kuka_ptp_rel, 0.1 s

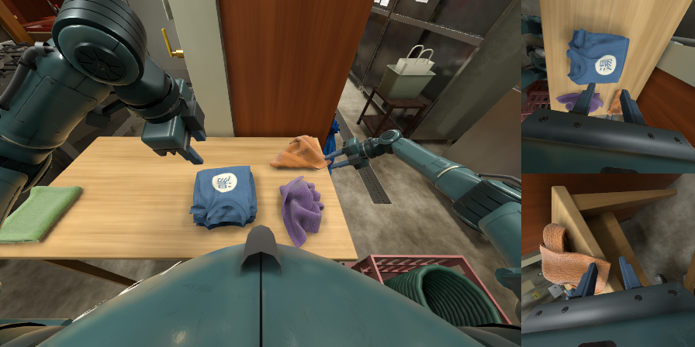R joints 58 41 -65 46 117 -62 -171, 610 -286 798, 27 65 -71, -29 -64 -71, 40. L joints 77 38 -51 129 80 -113 -8, 386 131 1062, 34 -9 -94, 94 3 34, 45. Torso joints 373. Base. Head 0 49. Camera 107 0 1299, 66 0 -75, 0 -100 0

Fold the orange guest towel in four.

R: PTP_REL {A1 0.11, A2 -0.08, A3 0.00, A4 -0.17, A5 -0.05, A6 -0.12, A7 0.02}
R: GRIP(27.8)
L: PTP_REL {A1 -0.04, A2 0.04, A3 0.00, A4 -0.05, A5 -0.03, A6 0.04, A7 -0.09}
